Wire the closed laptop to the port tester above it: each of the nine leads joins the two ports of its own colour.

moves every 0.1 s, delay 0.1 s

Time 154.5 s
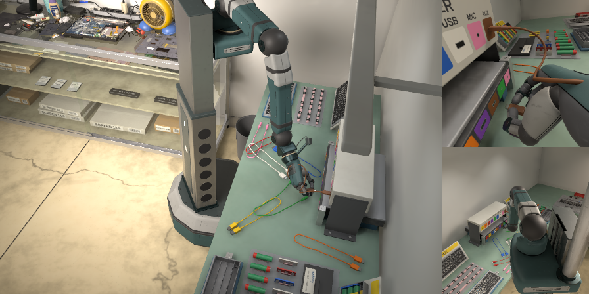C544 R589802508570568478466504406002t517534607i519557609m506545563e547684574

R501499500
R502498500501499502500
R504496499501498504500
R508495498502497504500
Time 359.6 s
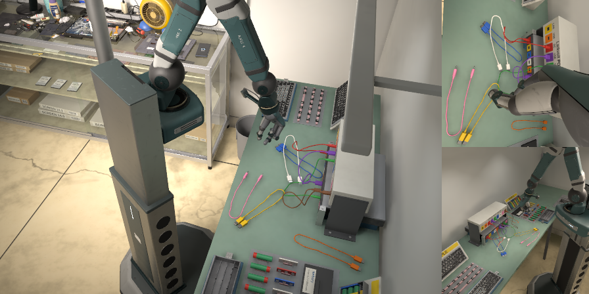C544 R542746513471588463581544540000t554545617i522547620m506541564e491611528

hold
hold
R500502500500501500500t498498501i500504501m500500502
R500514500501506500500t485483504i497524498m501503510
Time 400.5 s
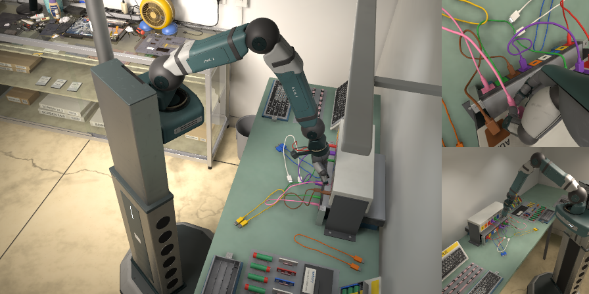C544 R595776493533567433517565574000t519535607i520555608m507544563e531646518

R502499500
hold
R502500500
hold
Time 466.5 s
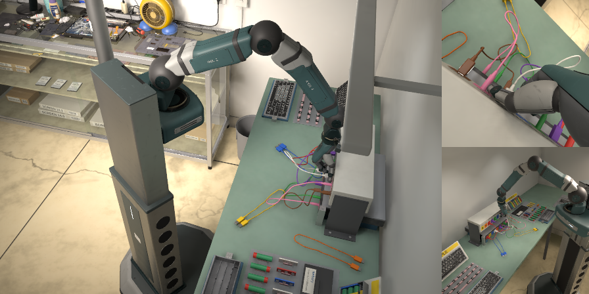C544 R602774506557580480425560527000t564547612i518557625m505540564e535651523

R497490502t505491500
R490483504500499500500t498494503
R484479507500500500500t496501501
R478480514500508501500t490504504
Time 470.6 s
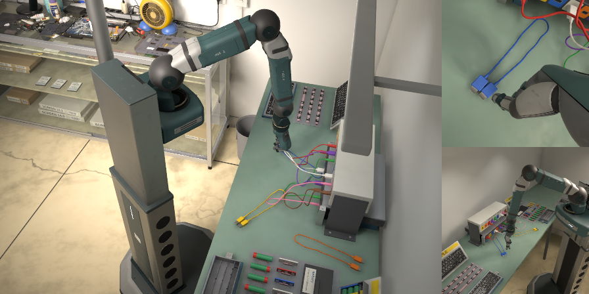C544 R558801569460580545553560441000t544546619i520550623m505540564e536657554

hold
Rt506501497i500498499
Rt506501497
hold
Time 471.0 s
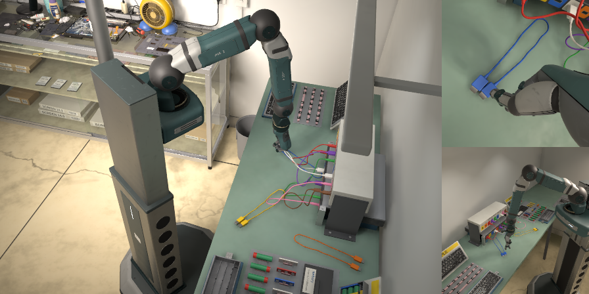C544 R558801569460580545553560441000t555548616i521545620m505540564e536657554

hold
hold
R508504501500501500500
R516508503500502500500
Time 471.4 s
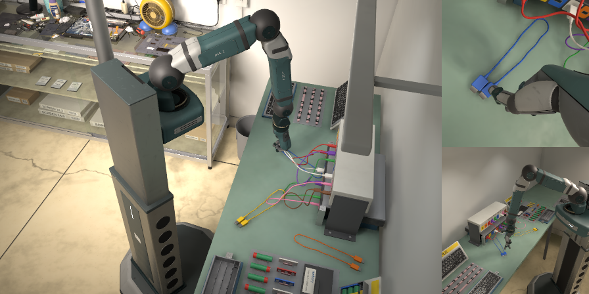C544 R558801569460580545553560441000t558548614i520545620m505540564e537658554

R523512505500503500500
R525514506500504500500
R520516505500503500500
R512517503500502500500
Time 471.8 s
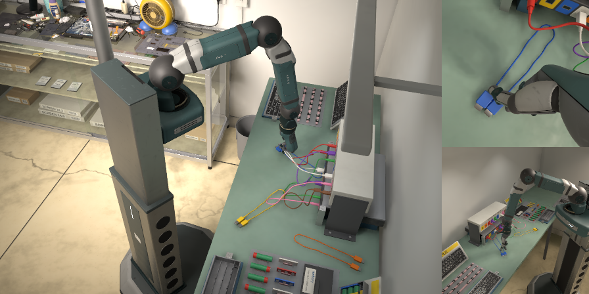C544 R568807571462580547550560438000t558548614i520545620m505540564e539666555

R504514502
R500510502
R497505504500499499500
R495502506500498500500
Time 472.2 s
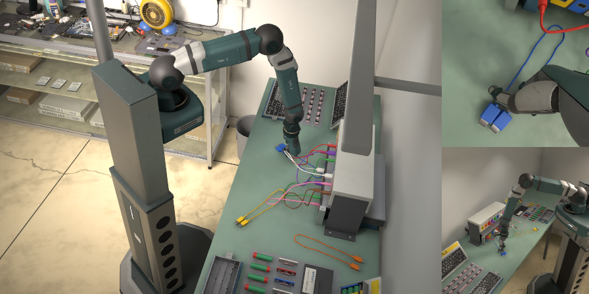C544 R570812572462580547550560438000t558548614i520545620m505540564e540671556

R494500507500498500500
R494500507500498500500
R494501506500498500500
R496501505
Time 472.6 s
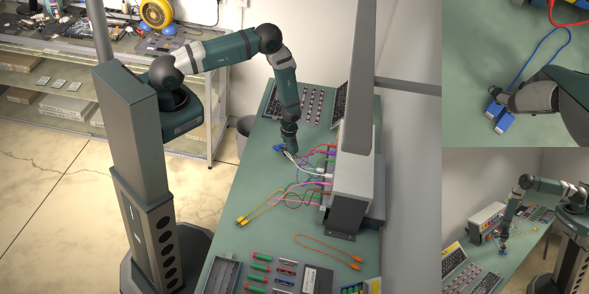C544 R567812575461580546552560439000t558548614i520545620m505540564e539671558

R498500503
hold
hold
R500500500
Rt487506502
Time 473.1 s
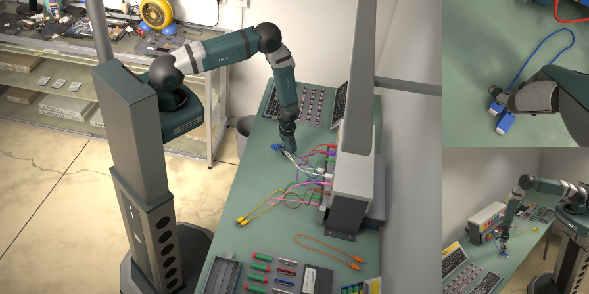C544 R566812576460580545552560439000t558548614i520545620m505540564e539670559

Rt486507502
Rt486506502
Rt487505502
Rt487503502i501500499
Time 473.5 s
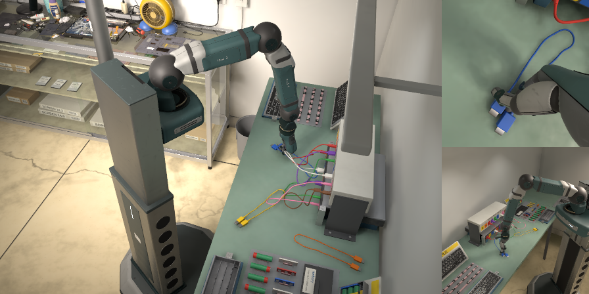C544 R566812576461580546552560440000t552550616i520545620m505540564e539670559

Rt487500503
Rt488498504
Rt488497504
hold
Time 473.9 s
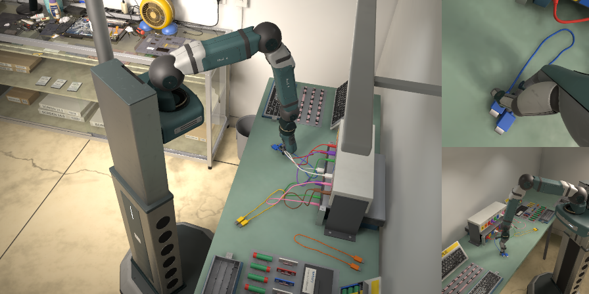C544 R566812576460580546552560439000t553547616i521545619m505540564e539670559

hold
hold
hold
hold
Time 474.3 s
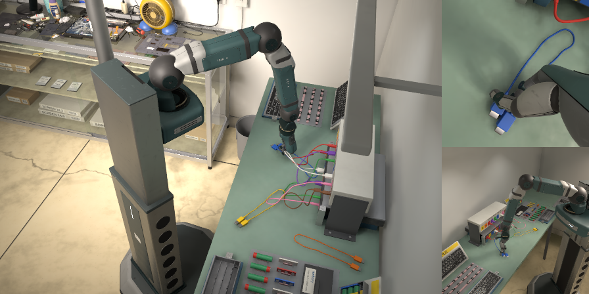C544 R566813576460580545552560439000t553546616i521545619m505540564e539671559

R500496500
R500492500500498500500
R501489501500488500500
R502489503500478500500
R503491504500472500500
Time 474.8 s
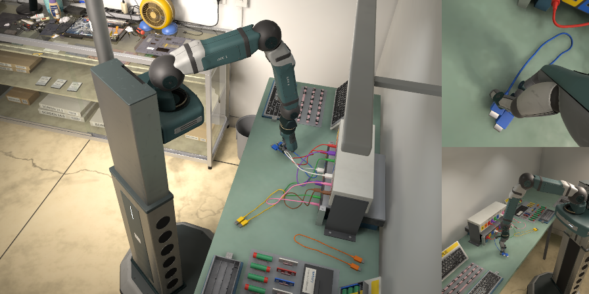C544 R566809576453580538561560449000t553546616i521545619m505540564e538667559

R502493504500470500500
R502494504500469500500
R501495503500468500500
R500496502500468500500
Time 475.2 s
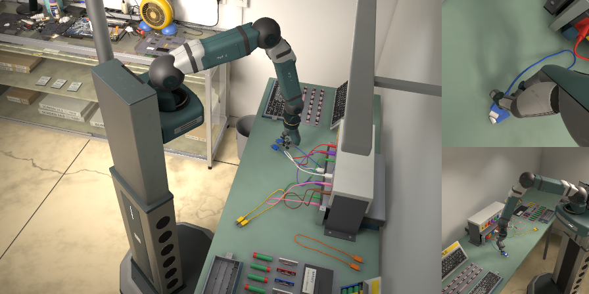C544 R566806577442580517576560477000t553546616i521545619m505540564e538667560

R499496502500469500500
R498497501500469500500
R497498501500468500500
R496498500500468500500
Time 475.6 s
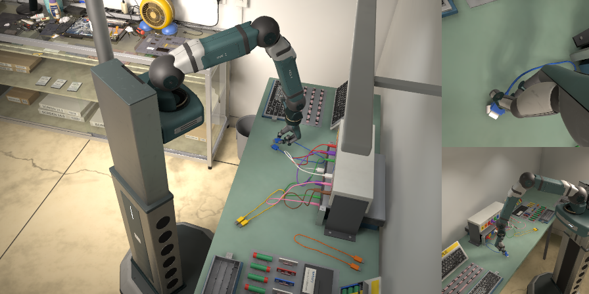C544 R566805576441580486577560519000t553546616i521545619m505540564e537667562

R496498499500469500500
R495498499500469500500
R495499499500469500500
R495499498500469500500
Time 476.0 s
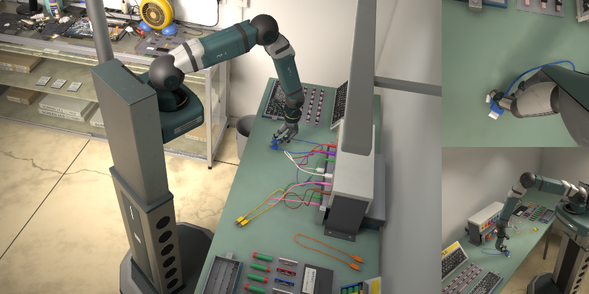C544 R564804575452580464564560548000t553546616i521545619m505540564e536666564

R495499497500469500500
R496498496500468500500
R497498495500468500500
R498499494500468500500
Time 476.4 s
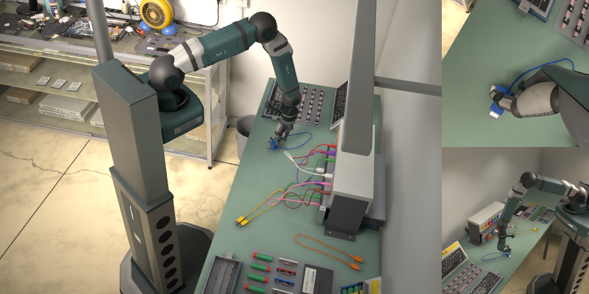C544 R563803573474580446535560572000t553546616i521545619m505540564e535664565

R499499493500469500500
R498499491500469500500
R498499490500469501500
R499499490500469501500
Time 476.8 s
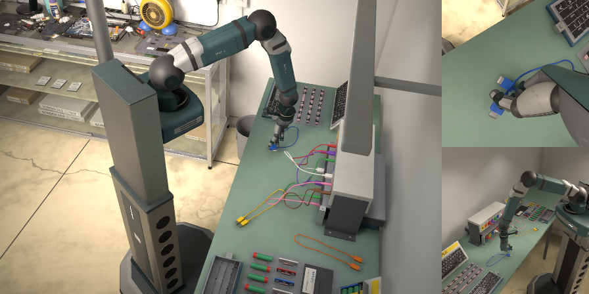C544 R564803569501580440499560580000t553546616i521545619m505540564e535663565

R499499490500468500500
R501499490500468500500
R502499488500469500500
R505499487500469500500
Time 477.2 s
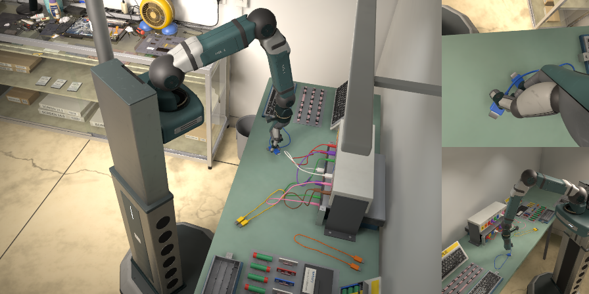C544 R565803565528580447463560571000t553545616i521545619m505540564e535661563

R508499485500468500500
R514498483500468500500
R519498481500469500500
R526498479500472500500
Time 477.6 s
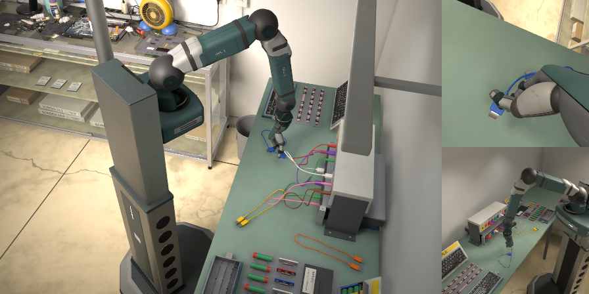C544 R570802559549580465435560547000t552545616i521545619m505540564e536660557

R532498478500478500500
R537497480
R539496483500499500500
R534495488500503500500
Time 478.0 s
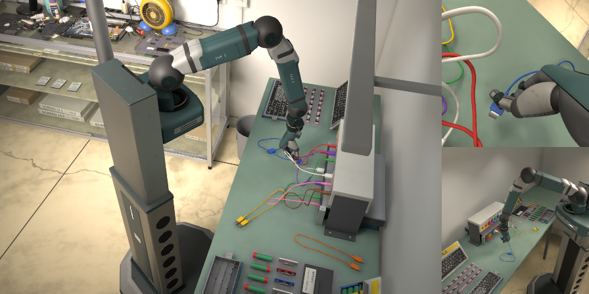C544 R587801551556580478426560529000t552545616i521545619m505540564e539664550

R526495492500504500500
R519494494
R513494496500502499500
R507496498
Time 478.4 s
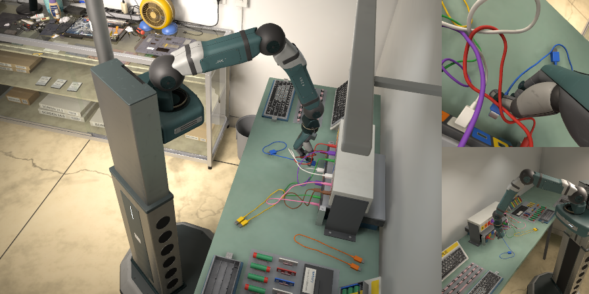C544 R595799548555580476427560532000t552545616i521545619m505540564e541666547

hold
hold
hold
hold
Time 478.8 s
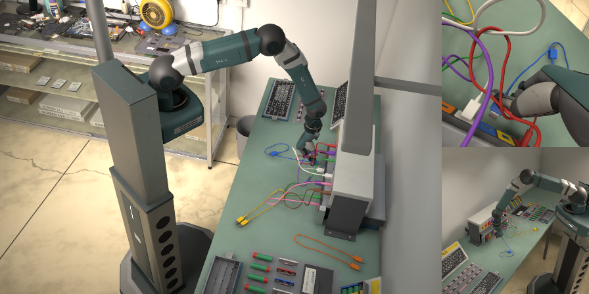C544 R597798548555580475427560533000t552545616i521545619m505540564e541666547

hold
hold
hold
hold
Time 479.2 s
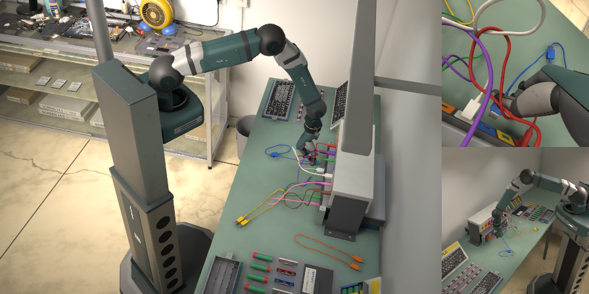C544 R597798548555580475427560533000t552545616i521545619m505540564e541666547

hold
hold
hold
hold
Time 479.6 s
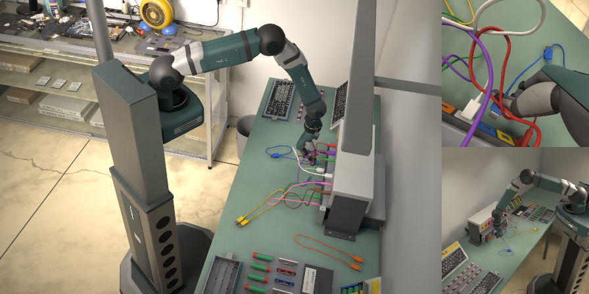C544 R597798548555580475427560533000t552545616i521545619m505540564e541666547

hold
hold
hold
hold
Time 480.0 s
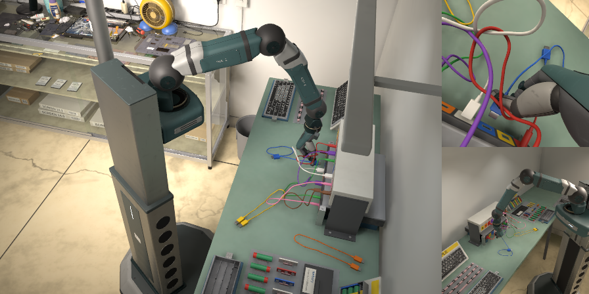C544 R597798548555580475427560533000t552545616i521545619m505540564e541666547

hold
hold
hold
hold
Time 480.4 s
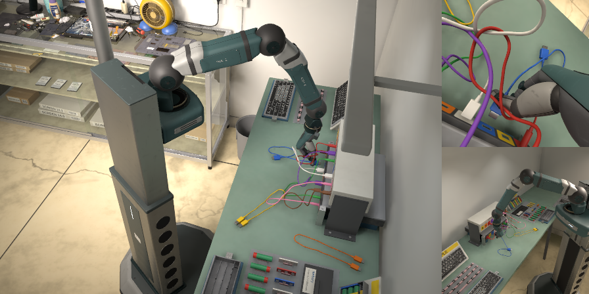C544 R597798548555580475427560533000t552545616i521545619m505540564e541666547

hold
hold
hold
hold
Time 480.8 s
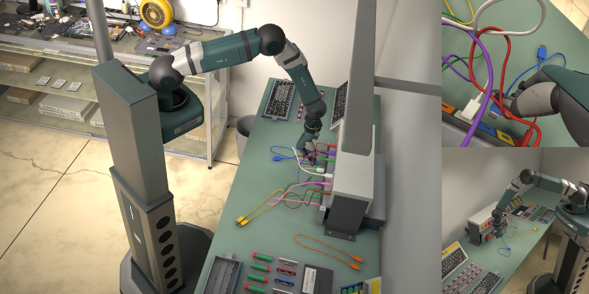C544 R597798548555580475427560533000t552545616i521545619m505540564e541666547

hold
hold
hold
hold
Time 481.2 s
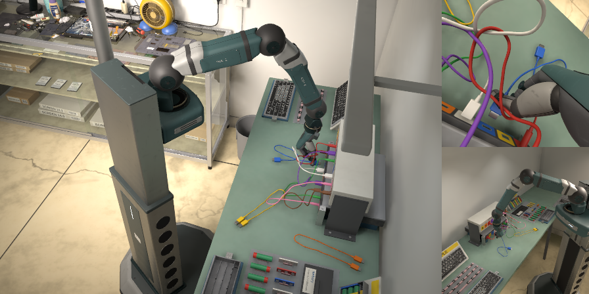C544 R597798548555580475427560533000t552545616i521545619m505540564e541666547

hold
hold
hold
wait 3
R502500500
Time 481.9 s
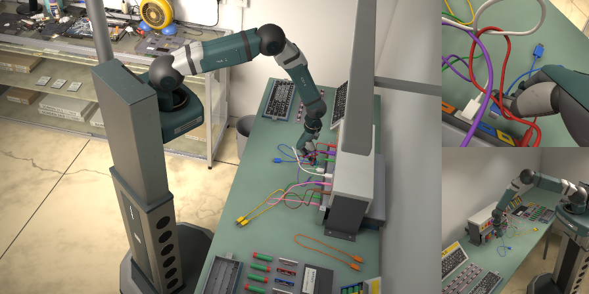C544 R597798548555580475427560533000t552545616i521545619m505540564e541666547

R504500500500499501500
R507500498
R509500497500500500500
R509499498
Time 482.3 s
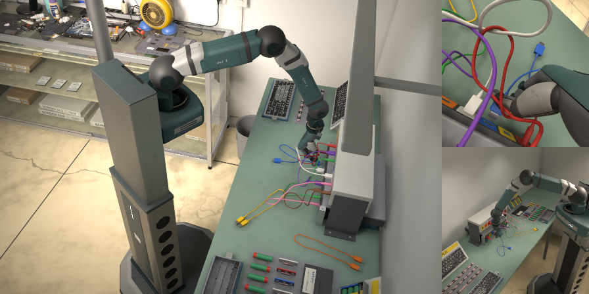C544 R599798547555580476427560532000t552545616i521545619m505540564e541668547

R505500499
R504500499
R504500498
R505499498
